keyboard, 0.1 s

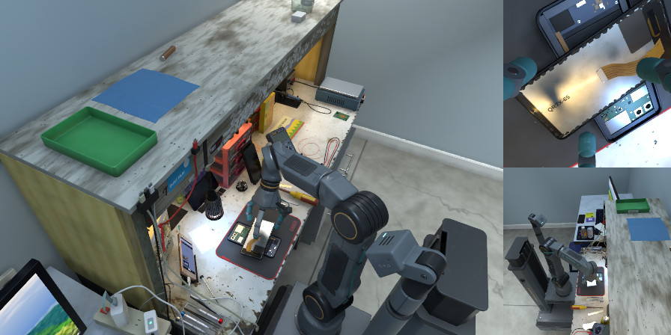R 71 900 679, -11 95 -29, -97 -16 -15, 92, tips 0 -54 146, 46 27 146, -47 27 147. Camera 1689, 3 68 73, 100 -4 0

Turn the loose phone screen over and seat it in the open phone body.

> f2
